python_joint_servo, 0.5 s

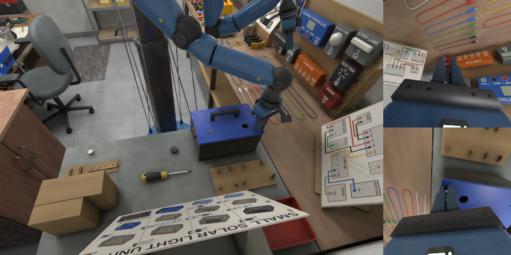R joints -32 43 37 0 -80 -143, 572 96 156, 0 0 -100, -9 -100 0, 8. L joints 35 -1 131 0 -108 0, 395 434 316, 31 21 -93, -57 82 0, 16. Torso joints 845. Base. Camera 811 -401 726, -53 37 -76, 58 81 -1
right.servo_j([-0.565, 0.759, 0.637, 0.001, -1.399, -2.492])
right.gripper.move(0.008)
left.servo_j([0.607, -0.011, 2.285, 0.003, -1.889, 0.004])
left.gripper.move(0.016)
torso.move(0.845)
base.move(0.000, 0.000, 0.000)

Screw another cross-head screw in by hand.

right.servo_j([-0.565, 0.760, 0.637, 0.003, -1.400, -1.323])
right.gripper.move(0.000)
left.servo_j([0.608, -0.010, 2.283, 0.004, -1.888, 0.003])
